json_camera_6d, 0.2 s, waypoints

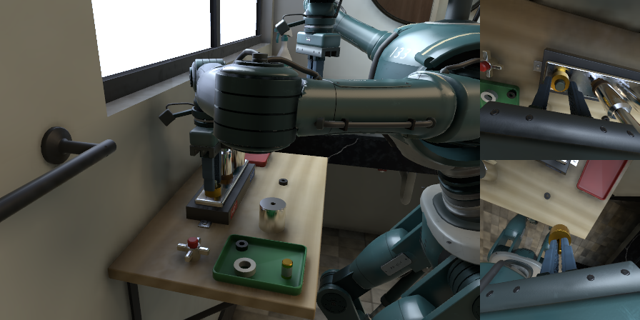R 175 -173 845, 0 92 38, -36 -36 86, 7. L -56 42 724, 0 92 38, 25 -37 90, 30. Base. Camera 392, 1 -92 -38
{"right": {"position": [0.175, -0.173, 0.845], "rotation": [-0.933, 0.133, -0.334, -0.359, -0.357, 0.862], "gripper": 0.007}, "left": {"position": [-0.056, 0.042, 0.724], "rotation": [-0.969, -0.098, 0.229, 0.249, -0.368, 0.896], "gripper": 0.030}, "base": [0.000, 0.000, 0.000]}

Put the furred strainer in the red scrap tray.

{"right": {"position": [0.175, -0.174, 0.844], "rotation": [-0.936, 0.130, -0.326, -0.351, -0.357, 0.866], "gripper": 0.000}, "left": {"position": [-0.056, 0.042, 0.724], "rotation": [-0.967, -0.108, 0.230, 0.254, -0.370, 0.894], "gripper": 0.012}, "base": [0.000, 0.000, 0.000]}
